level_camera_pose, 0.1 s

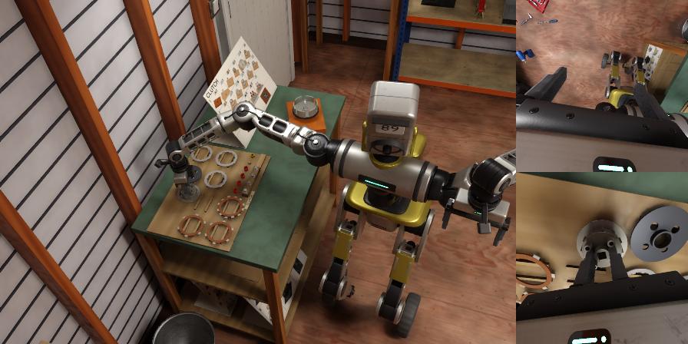R -427 1480 1251, 0 100 0, -4 0 100, 23. L 417 1061 698, 0 100 0, -88 0 48, 110. Base. Camera 1527, -7 75 66, 100 10 0
R393870563500600500496500600023 L604765425500600500412500548110 B500500500

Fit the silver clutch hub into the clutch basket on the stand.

R394865562500600500499500600000
